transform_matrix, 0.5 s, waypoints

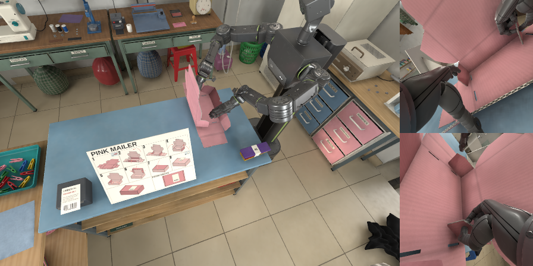R 594 -106 859, 24 -12 -96, 60 80 5, 0, tips 15 30 91, 16 41 90, 6 38 51, -9 36 47, -18 35 43. L 491 85 875, 22 2 -98, -97 -10 -22, 81, tips 12 31 89, 17 -110 90, 3 -111 91, -11 -111 88, -26 -105 69. Base. Camera 870 713 1777, -21 -50 -84, -95 30 6
right matrix: -0.762 0.602 0.237 0.594 0.592 0.797 -0.120 -0.106 -0.262 0.049 -0.964 0.859; gripper: 0.000; thumb: 0.015 0.030 0.091; index: 0.016 0.041 0.090; middle: 0.006 0.038 0.051; ring: -0.009 0.036 0.047; little: -0.018 0.035 0.043
left matrix: 0.106 -0.970 0.220 0.491 -0.994 -0.103 0.024 0.085 0.000 -0.221 -0.975 0.875; gripper: 0.081; thumb: 0.012 0.031 0.089; index: 0.017 -0.110 0.090; middle: 0.003 -0.111 0.091; ring: -0.011 -0.111 0.088; little: -0.026 -0.105 0.069
base: 0.000 0.000 0.000

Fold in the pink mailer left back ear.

right matrix: -0.765 0.602 0.231 0.595 0.592 0.797 -0.117 -0.107 -0.255 0.047 -0.966 0.851; thumb: 0.018 0.052 0.076; index: 0.021 0.023 0.075; middle: 0.006 0.037 0.052
left matrix: 0.106 -0.980 0.170 0.514 -0.994 -0.105 0.017 0.085 0.001 -0.170 -0.985 0.881; middle: 0.004 -0.110 0.091
